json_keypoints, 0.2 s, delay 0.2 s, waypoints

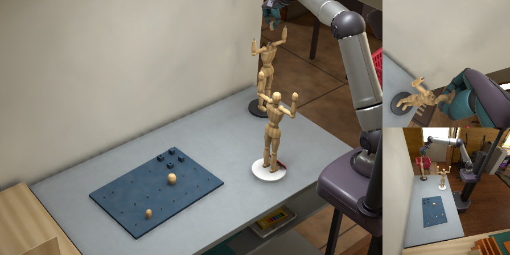R 718 -179 440, 0 -19 -98, 100 2 -1, 3, tips 15 34 124, 16 60 125, 7 45 63, -10 43 56, -22 41 51. Base. Camera -703 1328 1517, 62 -49 -61, -62 -79 0
{"arm": {"points": [718.7, -156.7, 557.6, 706.5, -179.4, 439.8, 730.0, -179.0, 439.6], "thumb": [15.5, 34.1, 124.0], "index": [15.5, 60.3, 125.3], "middle": [6.7, 44.9, 62.7], "ring": [-10.0, 43.2, 55.8], "little": [-21.7, 41.3, 51.2]}, "base": [0.0, 0.0, 0.000]}

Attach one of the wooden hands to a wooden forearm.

{"arm": {"points": [753.2, -258.8, 547.9, 745.2, -286.1, 430.9, 765.2, -284.9, 430.9], "thumb": [16.0, 47.7, 119.6], "index": [17.6, 47.1, 120.1], "middle": [6.7, 44.9, 62.6], "ring": [-10.3, 42.6, 55.7], "little": [-21.3, 41.3, 51.4]}, "base": [0.0, 0.4, 0.000]}
